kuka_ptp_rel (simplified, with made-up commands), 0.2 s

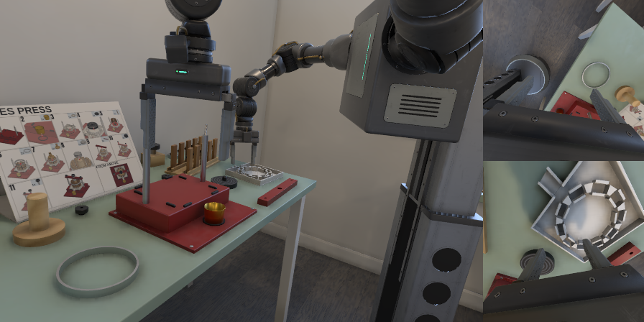R joints 89 57 -123 102 -54 3 17, 430 -396 828, -8 16 -98, -90 -44 0, 72. L joints 129 52 -129 124 -72 15 -120, 430 370 1057, 0 0 -100, 99 -11 0, 110. Torso joints 774. Base. Camera 288 830 1174, 12 -96 -27, -99 -14 9

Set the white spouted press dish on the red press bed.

R: PTP_REL {A1 0.01, A2 0.57, A3 -0.58, A4 -1.63, A5 0.58, A6 0.41, A7 -1.24}
L: PTP_REL {A1 0.05, A2 -0.02, A3 0.00, A4 -0.06, A5 -0.03, A6 0.08, A7 -0.05}
